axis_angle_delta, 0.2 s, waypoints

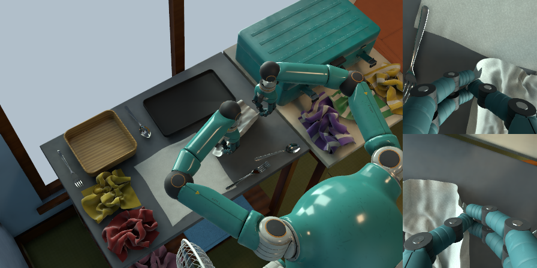R 567 -104 871, -3 0 -100, -93 -37 3, 0, tips 0 -5 145, 12 4 147, -12 4 147. L 499 108 872, -3 -1 -100, 95 30 -3, 0, tips 0 6 146, 12 -3 147, -12 -2 147. Base. Camera -211 707 2466, 43 -29 -85, -53 -85 2

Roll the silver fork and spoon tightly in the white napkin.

right position: -0.6 -0.6 2.0; rotation: 0.00 0.00 -1.00 7.0; thumb: 0.0 2.6 -1.6; index: 0.0 -2.2 -1.2; middle: 0.0 -2.2 -1.2
left position: 2.3 0.0 2.0; rotation: 0.00 0.00 -1.00 5.5; thumb: 0.0 -2.7 -1.7; index: 0.0 2.2 -1.2; middle: 0.0 2.2 -1.2
base: 0.0 0.0 0.0
